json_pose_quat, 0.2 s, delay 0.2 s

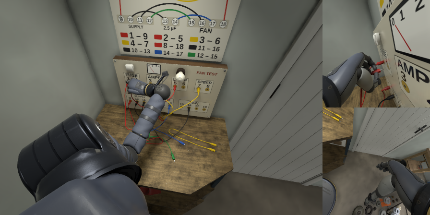R 361 -193 160, -14 -6 -99, 98 10 -14, 96, tips 15 -12 123, 21 106 124, 4 106 125, -13 107 122, -28 104 102. L 394 633 238, 6 67 -74, 54 -64 -54, 1, tips 18 -35 106, 18 -57 108, 7 -45 64, -10 -43 57, -21 -41 52. Base. Head 49 46. Camera 103 61 728, 46 53 -72, 76 -65 0
{"right": {"position": [0.361, -0.193, 0.160], "rotation": [0.032, -0.667, -0.741, 0.068], "gripper": 0.096, "thumb": [0.015, -0.012, 0.123], "index": [0.021, 0.106, 0.124], "middle": [0.004, 0.106, 0.125], "ring": [-0.013, 0.107, 0.122], "little": [-0.028, 0.104, 0.102]}, "left": {"position": [0.394, 0.633, 0.238], "rotation": [0.338, -0.898, -0.252, -0.126], "gripper": 0.001, "thumb": [0.018, -0.035, 0.106], "index": [0.018, -0.057, 0.108], "middle": [0.007, -0.045, 0.064], "ring": [-0.010, -0.043, 0.057], "little": [-0.021, -0.041, 0.052]}, "base": [0.000, 0.000, 0.000], "head": [0.860, 0.799]}

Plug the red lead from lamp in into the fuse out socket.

{"left": {"position": [0.403, 0.640, 0.242], "gripper": 0.000, "thumb": [0.018, -0.041, 0.103], "index": [0.019, -0.051, 0.104], "middle": [0.007, -0.045, 0.063], "ring": [-0.010, -0.042, 0.056], "little": [-0.021, -0.042, 0.051]}, "head": [0.857, 0.798]}
